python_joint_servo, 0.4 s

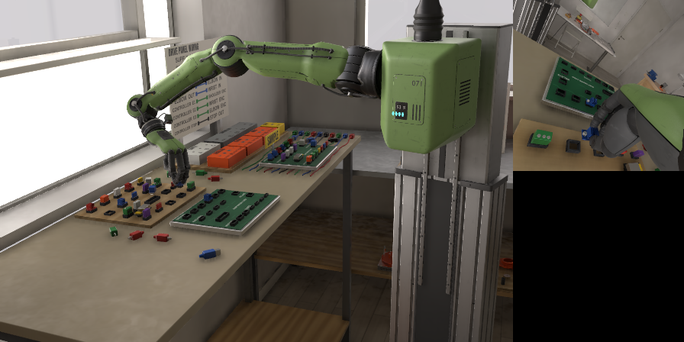R joints -59 110 50 90 36, 357 -547 63, 9 16 -98, 6 99 16, 3, tips 15 38 123, 24 61 125, 6 50 124, -10 40 64. Torso joints 694. Base. Camera 1311 617 545, -70 -65 -30, -67 74 -4
arm.servo_j([-1.029, 1.926, 0.871, 1.571, 0.625])
arm.gripper.move(0.003)
arm.move_thumb(0.015, 0.038, 0.123)
arm.move_index(0.024, 0.061, 0.125)
arm.move_middle(0.006, 0.050, 0.124)
arm.move_ring(-0.010, 0.040, 0.064)
torso.move(0.694)
base.move(0.000, 0.000, 0.000)

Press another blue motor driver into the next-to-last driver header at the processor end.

arm.servo_j([-0.938, 2.010, 1.101, 1.430, 0.768])
arm.gripper.move(0.000)
arm.move_thumb(0.017, 0.051, 0.119)
arm.move_index(0.022, 0.050, 0.121)
arm.move_middle(0.006, 0.046, 0.122)
arm.move_ring(-0.010, 0.040, 0.060)
